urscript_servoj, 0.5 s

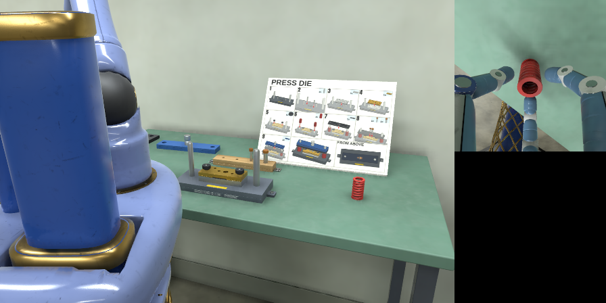R joints -22 38 10 112 -11 31 130, 428 214 55, -1 0 -100, -1 -100 0, 42, tips 0 -31 146, 25 15 147, -24 14 147. Torso joints 583. Base. Camera -652 -258 469, 94 3 -34, 3 -100 -3
servoj([-0.3869, 0.6610, 0.1690, 1.9615, -0.1921, 0.5444, 2.2632])
rq_move(179)
set_thumb([0.000, -0.031, 0.146])
set_index([0.025, 0.015, 0.147])
set_middle([-0.024, 0.014, 0.147])
set_torso([0.583])
set_base([0.000, 0.000, 0.0000])

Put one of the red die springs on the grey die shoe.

servoj([-0.3900, 0.6682, 0.1656, 1.9623, -0.1937, 0.5334, 2.2649])
rq_move(231)
set_thumb([0.000, -0.021, 0.147])
set_index([0.016, 0.009, 0.147])
set_middle([-0.014, 0.009, 0.147])
set_base([0.000, 0.000, -0.0002])
